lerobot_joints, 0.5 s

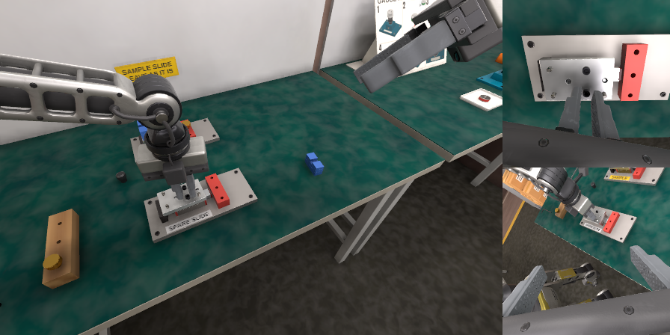R joints 64 60 -31 111 -60 89 -2, 387 -179 1152, 6 74 -67, 84 -40 -36, 110. L joints 101 27 -115 101 -84 68 77, 432 97 896, 1 0 -100, 12 -99 0, 14. Torso joints 412. Base. Camera 120 -8 1285, 68 -7 -73, -10 -100 0
{"right_j1.pos": 64.3, "right_j2.pos": 60.2, "right_j3.pos": -30.7, "right_j4.pos": 110.8, "right_j5.pos": -60.2, "right_j6.pos": 88.9, "right_j7.pos": -1.9, "right_grip.pos": 100, "left_j1.pos": 100.8, "left_j2.pos": 27.5, "left_j3.pos": -115.3, "left_j4.pos": 100.7, "left_j5.pos": -84.3, "left_j6.pos": 68.2, "left_j7.pos": 77.1, "left_grip.pos": 13, "t1.pos": 411.9, "forward.pos": 0.0, "left.pos": 0.0, "turn_left.pos": 0.0}

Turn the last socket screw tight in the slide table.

{"right_j1.pos": 64.3, "right_j2.pos": 60.2, "right_j3.pos": -30.7, "right_j4.pos": 110.8, "right_j5.pos": -60.2, "right_j6.pos": 88.9, "right_j7.pos": -1.9, "right_grip.pos": 100, "left_j1.pos": 102.1, "left_j2.pos": 25.8, "left_j3.pos": -119.1, "left_j4.pos": 99.9, "left_j5.pos": -82.7, "left_j6.pos": 64.9, "left_j7.pos": 138.2, "left_grip.pos": 13, "t1.pos": 411.7, "forward.pos": -0.2, "left.pos": 0.0, "turn_left.pos": 0.0}
